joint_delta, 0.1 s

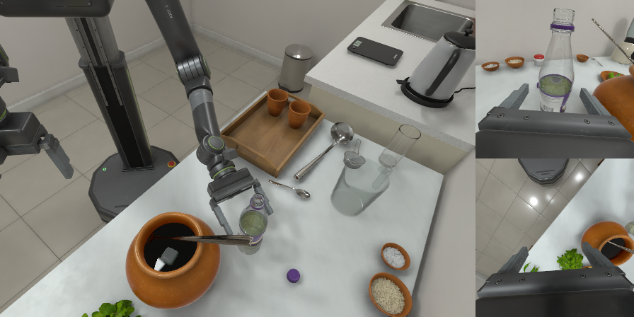R joints 64 -19 56 -2 -116 29, 608 59 297, 0 0 -100, 0 100 0, 110. L joints 12 21 68 132 18 73, 651 464 111, 90 36 -26, 38 -93 0, 104. Torso joints 845. Camera 937 358 692, -63 14 -76, 15 99 6

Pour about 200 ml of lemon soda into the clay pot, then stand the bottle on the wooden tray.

R498499504499497500500 L545503418415473589497
